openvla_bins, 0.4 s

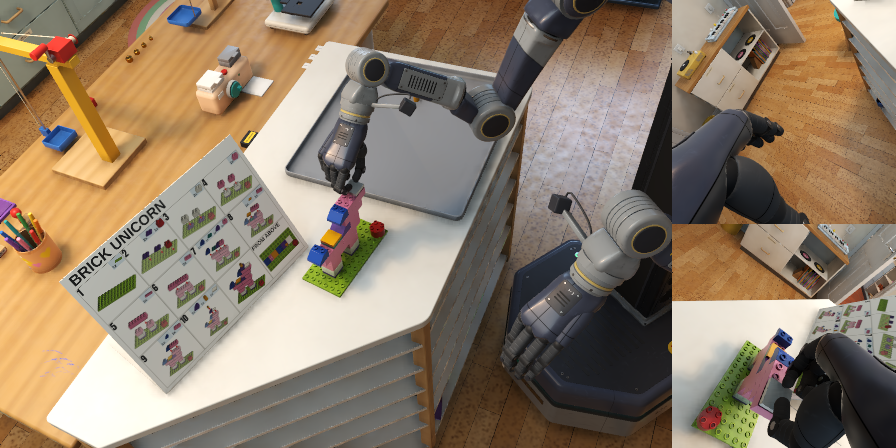R 31 -75 1318, 11 65 75, -55 67 -50, 3, tips 17 33 106, 18 60 108, 6 43 75, -10 40 66, -22 39 59. L 302 170 977, 14 62 78, 86 -46 22, 96, tips 15 12 123, 21 -106 124, 4 -106 125, -13 -107 122, -28 -104 102. Base. Camera 1139, -14 -62 -78

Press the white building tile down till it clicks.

128 131 131 128 128 128 0 128 132 128 129 121 128 128 128 128 128 128 128 128 128 128 128 128 128 128 128 128 255 128 128 128 128 128 128 128 128 128 128 128 128 128 128 128 128 128 128
